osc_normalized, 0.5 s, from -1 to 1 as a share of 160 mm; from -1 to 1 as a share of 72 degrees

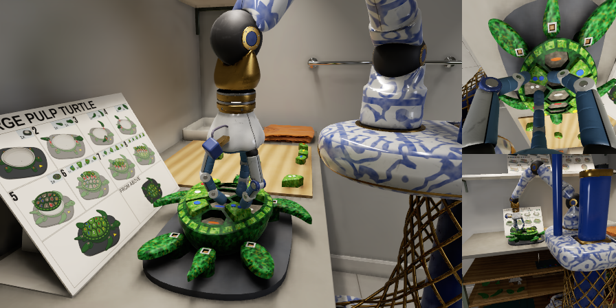R 377 370 925, 2 -7 -100, 78 -62 6, 31, tips 0 -23 146, 20 11 147, -20 12 147. Base. Camera 272 847 1149, 22 -93 -29, -97 -23 -1

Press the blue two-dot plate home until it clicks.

[-0.003, -0.009, -0.009, 0.030, 0.016, -0.003, 0.83, 0.000, 0.051, 0.000, -0.047, -0.028, 0.001, 0.050, -0.028, 0.001, 0.000, 0.000, 0.000]
